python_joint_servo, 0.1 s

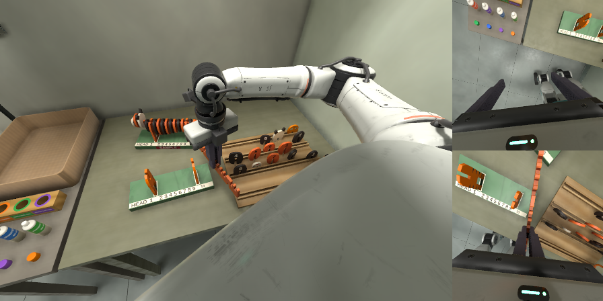R joints 75 52 -77 117 -98 95 67, 402 -214 163, 0 0 -100, -6 -100 0, 7. L joints 116 64 -89 118 -68 106 -123, 360 280 343, 0 0 -100, 0 -100 0, 128. Torso joints 372. Base. Head -38 49. Camera 131 -48 588, 51 -40 -76, -61 -79 0
right.servo_j([1.312, 0.906, -1.345, 2.041, -1.704, 1.659, 1.173])
right.gripper.move(0.007)
left.servo_j([2.025, 1.116, -1.557, 2.060, -1.188, 1.842, -2.144])
left.gripper.move(0.128)
torso.move(0.372)
base.move(0.000, 0.000, 0.000)
head.move(-0.661, 0.861)

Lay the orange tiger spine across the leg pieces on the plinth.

right.servo_j([1.332, 0.853, -1.348, 2.002, -1.705, 1.673, 1.021])
right.gripper.move(0.000)
